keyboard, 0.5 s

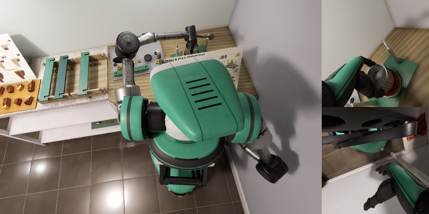R 307 1053 202, 56 46 -69, -21 89 41, 96, tips 15 -12 123, 21 106 124, 4 106 125, -13 107 122, -28 104 102. L 131 805 754, 0 100 1, -16 1 -99, 78, tips 15 -3 125, 24 -98 127, 6 -95 126, -10 -43 56, -22 -42 51. Base. Camera 1778, -7 91 40, 100 8 0

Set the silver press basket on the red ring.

L> a1 f9 s1 q1 x15
